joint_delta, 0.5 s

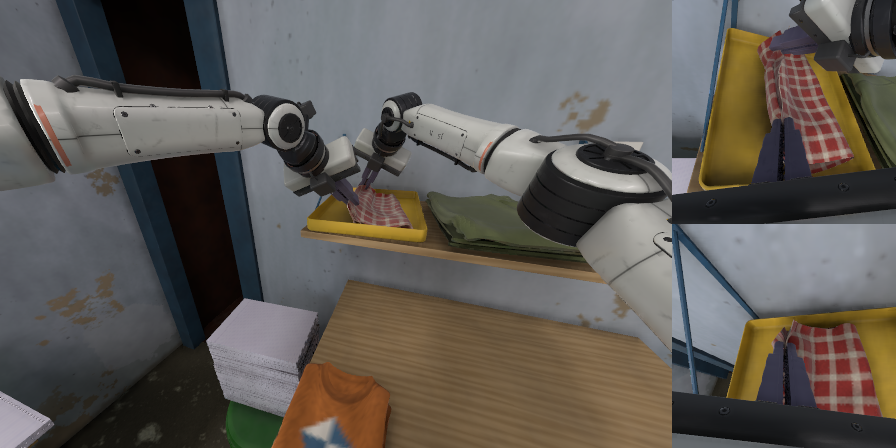R joints 114 16 -101 34 -88 62 -125, 794 -236 1264, 73 0 -69, -39 -82 -42, 3. L joints 123 2 -109 62 116 -41 45, 639 -152 1263, 55 -57 -61, -40 -82 41, 3. Torso joints 406. Base. Head -11 23. Camera 161 -18 1411, 90 -18 -39, -20 -98 0

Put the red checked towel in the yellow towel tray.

R478465502458502495487502 L479509507488502474457502 B500500500 E501500
